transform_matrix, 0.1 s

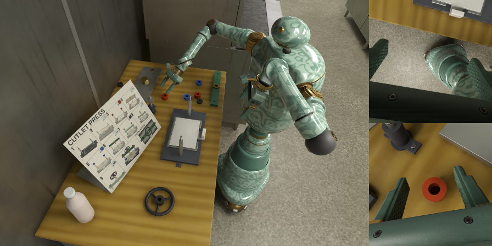R 554 -332 1025, 68 23 -69, 32 -95 0, 63. L 337 208 1338, 31 -14 -94, -43 -90 0, 110. Base. Camera 794 820 2051, -21 -62 -76, -96 28 3
right matrix: 0.656 0.319 0.684 0.554 0.222 -0.948 0.229 -0.332 0.721 0.002 -0.693 1.025; gripper: 0.063
left matrix: 0.849 -0.430 0.307 0.337 -0.406 -0.903 -0.143 0.208 0.338 -0.003 -0.941 1.338; gripper: 0.110
base: 0.000 0.000 0.000

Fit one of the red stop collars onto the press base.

right matrix: 0.657 0.318 0.684 0.552 0.222 -0.948 0.227 -0.330 0.721 0.002 -0.693 0.993
